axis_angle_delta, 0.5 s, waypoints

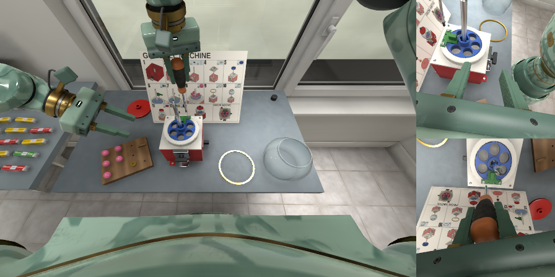R 495 75 313, 4 1 -100, -28 96 0, 29. L 389 226 236, -2 -80 -60, -100 2 0, 46. Base. Head 0 60. Camera 158 0 556, 50 0 -86, -1 -100 0

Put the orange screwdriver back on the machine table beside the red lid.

right position: -1.7 3.6 0.3; rotation: 0.02 -0.31 0.95 43.7; gripper: 1.9
left position: 0.0 0.0 0.0
base: 0.0 0.0 0.0
